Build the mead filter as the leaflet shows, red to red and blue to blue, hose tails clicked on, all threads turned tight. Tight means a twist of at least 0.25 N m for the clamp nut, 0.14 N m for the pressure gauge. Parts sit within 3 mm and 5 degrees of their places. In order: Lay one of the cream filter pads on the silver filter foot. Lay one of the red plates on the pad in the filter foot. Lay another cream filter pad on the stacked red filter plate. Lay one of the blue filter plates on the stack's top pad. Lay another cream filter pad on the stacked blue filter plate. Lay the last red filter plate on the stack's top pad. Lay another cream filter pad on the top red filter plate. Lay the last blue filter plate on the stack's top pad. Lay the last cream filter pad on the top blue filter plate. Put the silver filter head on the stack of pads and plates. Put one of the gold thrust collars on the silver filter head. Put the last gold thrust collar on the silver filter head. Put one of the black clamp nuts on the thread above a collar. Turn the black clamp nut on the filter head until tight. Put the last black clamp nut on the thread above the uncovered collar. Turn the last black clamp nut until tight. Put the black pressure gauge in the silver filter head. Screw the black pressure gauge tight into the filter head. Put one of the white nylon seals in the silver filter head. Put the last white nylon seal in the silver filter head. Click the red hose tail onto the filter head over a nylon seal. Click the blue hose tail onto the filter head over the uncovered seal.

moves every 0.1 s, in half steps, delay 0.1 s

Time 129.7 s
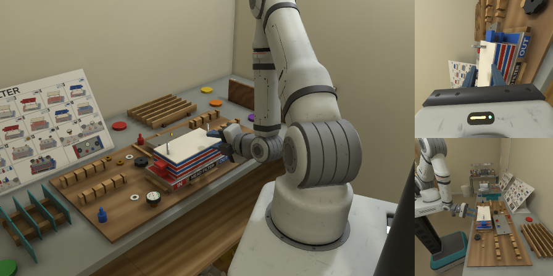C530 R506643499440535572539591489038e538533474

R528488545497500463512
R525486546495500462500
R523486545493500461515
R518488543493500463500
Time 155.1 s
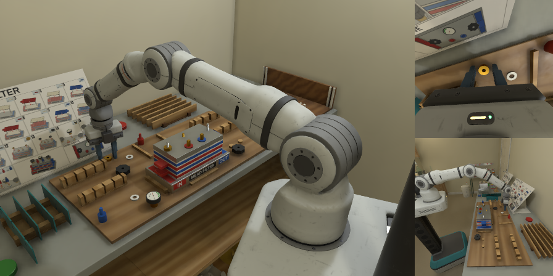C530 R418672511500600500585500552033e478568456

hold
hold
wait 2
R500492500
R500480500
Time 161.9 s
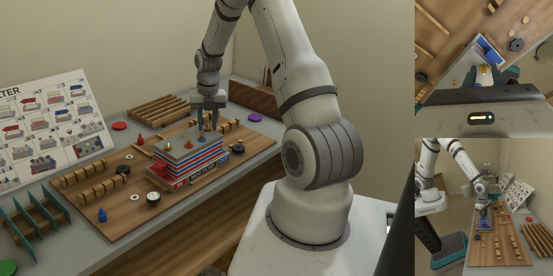C530 R502643515500600500600500508034e525515456

R513456501500486500500
R522466500500476500511
R529478502501468498500
R533486504501466498506
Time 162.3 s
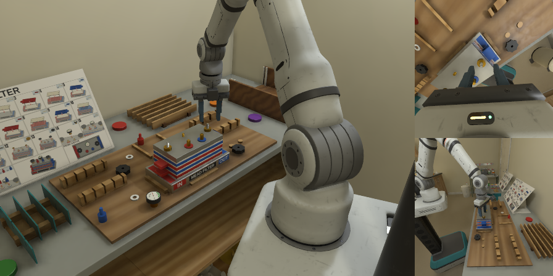C530 R504635515499600501598500519045e528510452

R533492504498464499500
R533498504498464499505
R531504508500464500500
R531508508500464500506
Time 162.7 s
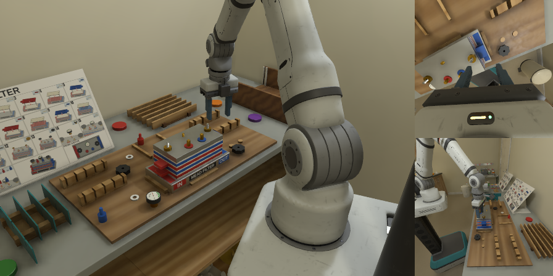C530 R512633516500600500590500544056e532509451

R531514508500464500500
R531516509500464500500
R531520509500466500500
R528524511500466500500
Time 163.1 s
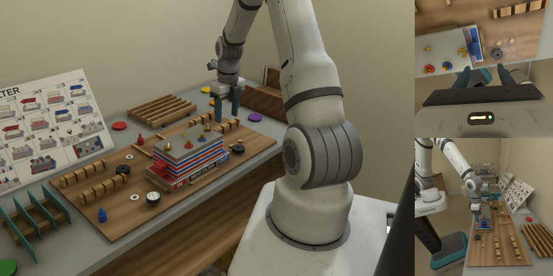C530 R518635518500600500575500567062e535510454

R526528510501464498500
R525530512501464498500
R524534511500464500500
R521536512500464500500
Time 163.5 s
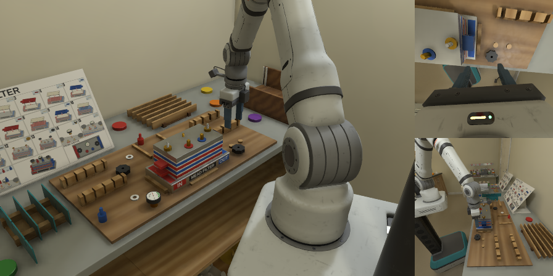C530 R524641520500600500554500584062e537513458

R518538513500464500500
R515540512500464500500
R513544511500466500500
R509544510500470500500
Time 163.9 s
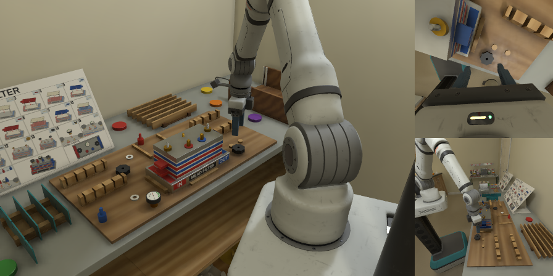C530 R528650523500600500530500596062e538519464

R505540508502478501500
R502534505502486501500
R500522500500492500500
R500512500
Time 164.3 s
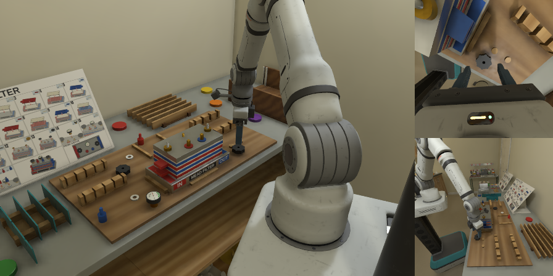C530 R530658524500600501512499599062e539525468

R500504500
hold
hold
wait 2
R500504500
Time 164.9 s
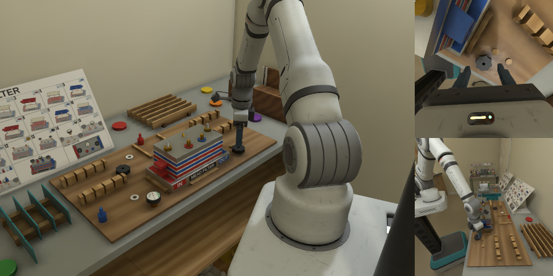C530 R530660524500600500511500599062e539526469

R500512500
R500526500
R500536500
R500538500
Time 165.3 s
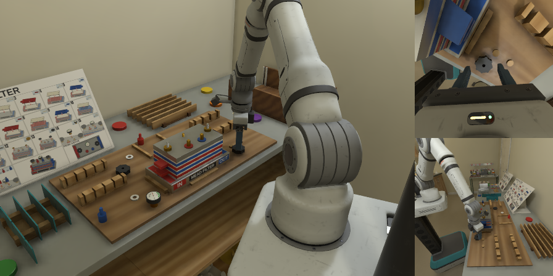C530 R530664524500600500511500599062e538528471

R500532500
R500522500
R500510500
R500504500
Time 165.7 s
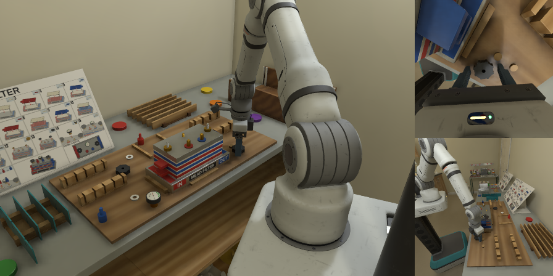C530 R530670524500600500511500599062e538533474

hold
R500500500500502500460
R501500498500502500460
R501500498500500500460
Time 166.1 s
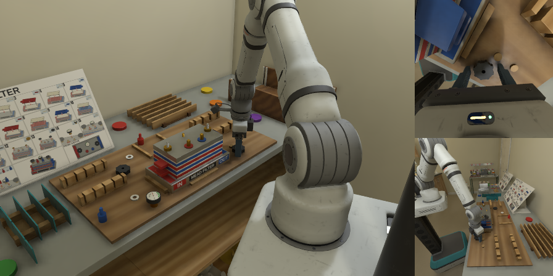C530 R530670524500600500512500599062e538533474

R500498500500500500460
R500498500500500500460
R500500500500500500490
R500500500500500500490
R500500500500500500490
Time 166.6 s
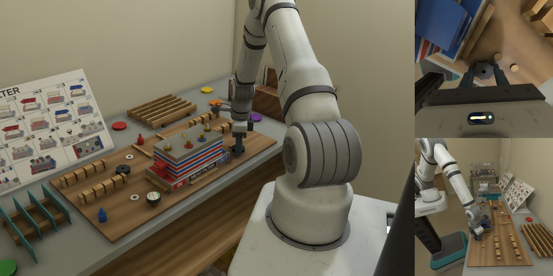C530 R530670524500600500512500599044e538533474

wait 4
R500494500
R500486500500498500500
R498472499500494500500
R496460499500488500500
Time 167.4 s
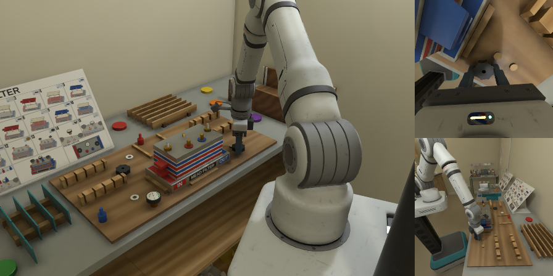C530 R530669524500600500511500599044e538532473

R493450497500478500500
R491450495500470500500
R489450496500466500500
R489450496500464500500
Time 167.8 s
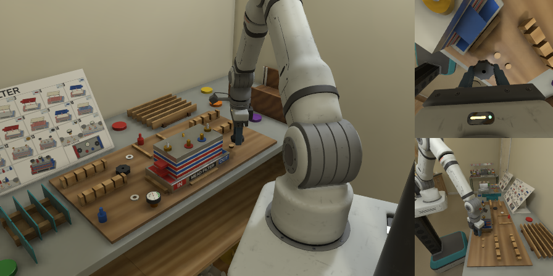C530 R528658523500600501493499600044e538525469

R489450496500464500500
R487452495500464500500
R484454496500464500500
R482456495500464500500
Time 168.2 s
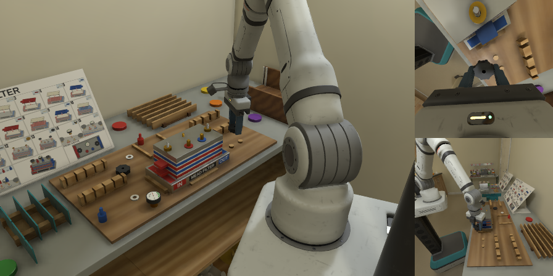C530 R525648523500600501466499594044e537519463

R482458495500464500500
R481460493500464500500
R476466491500464500500
R471468491498464499500
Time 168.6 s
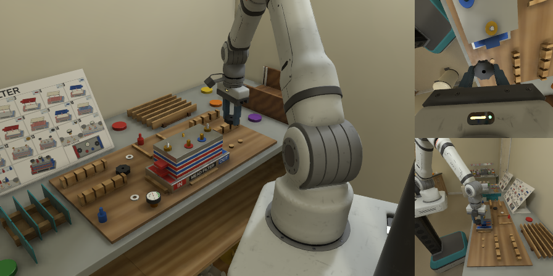C530 R521639521500600501442499581044e536513458

R469474491498464499500
R466476489500464500500
R463480486500464500500
R461484485500464500500
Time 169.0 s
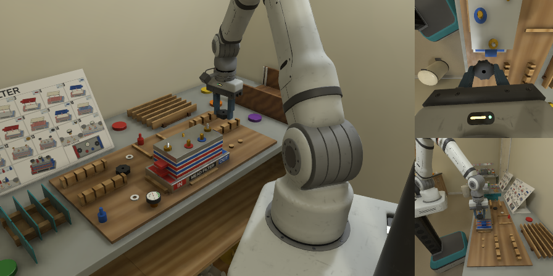C530 R514633519500600501422500562044e533510454

R456490486500466500500
R456494486500466500500
R463500486500472500500
R474504490500480500500
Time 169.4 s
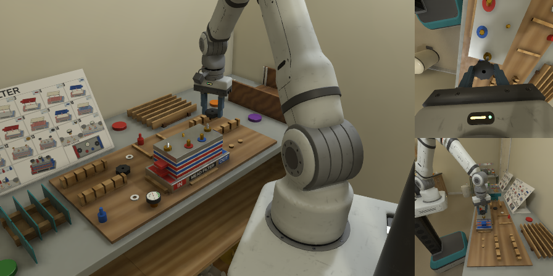C530 R505631516500600501408500540044e529509451

R487506495499490502500
R494504498499492502500
R498502499500472500500
R500502500500448500500
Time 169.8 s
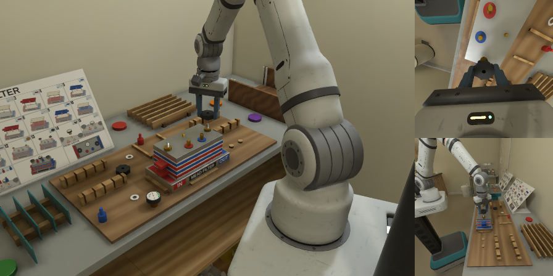C530 R502632515500600500405499530044e527510451

R500502500500438500500
R500502500500440500500
R500504500500462500500
R500508500500486500500
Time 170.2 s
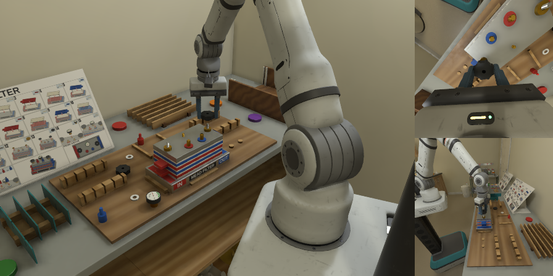C530 R502633515500600500401500488044e527510451

hold
hold
R501500498
hold
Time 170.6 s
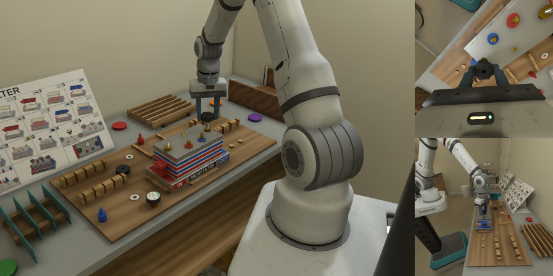C530 R502634515500600500401500485044e527511452

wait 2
R500502500
R500506500
R500512500
R501516498
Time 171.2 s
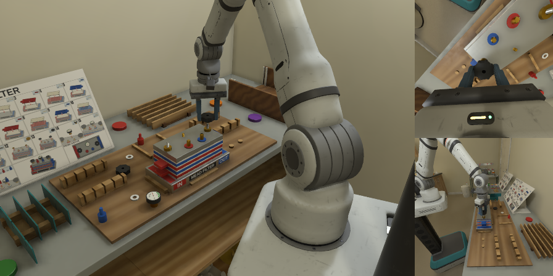C530 R502635515500600500401500486044e527511452

R501514498
R500508500
hold
hold
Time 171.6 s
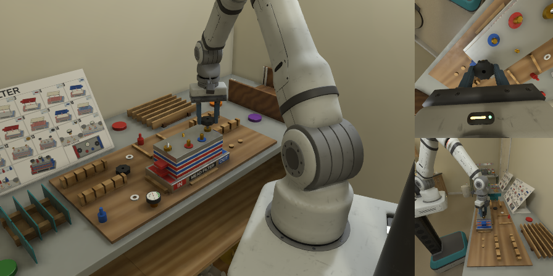C530 R502638515500600500401500486044e526512453

hold
R500502500
R500504500
R500508500
R500510500
